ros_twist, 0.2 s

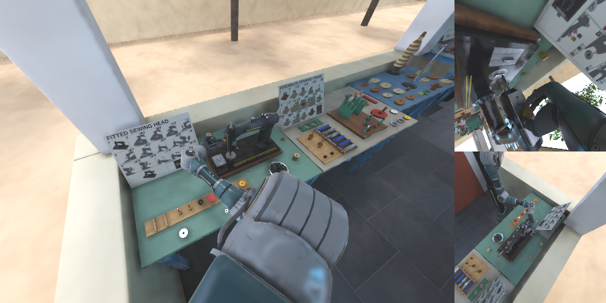R 426 -530 186, -50 -86 0, 74 -43 -52, 18, tips 15 28 124, 24 60 125, 6 62 126, -10 40 59, -21 41 53. Base. Head -57 50. Camera 96 -70 796, 35 -53 -77, -84 -55 0

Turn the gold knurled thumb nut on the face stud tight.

twist: {linear: {x: 0.002, y: -0.001, z: 0.003}, angular: {x: -1.01, y: -1.73, z: 0.00}}
gripper: {position: 0.003}
thumb: {thumb_x: 0.000, thumb_y: 0.000, thumb_z: 0.000}
index: {index_x: 0.000, index_y: 0.000, index_z: 0.000}
middle: {middle_x: 0.002, middle_y: -0.006, middle_z: -0.005}
ring: {ring_x: 0.001, ring_y: 0.005, ring_z: -0.007}
little: {little_x: 0.000, little_y: 0.003, little_z: -0.005}
cmd_vel: {linear: {x: 0.000, y: 0.000}, angular: {z: 0.00}}
head: {pan: 0.00, tilt: 0.00}
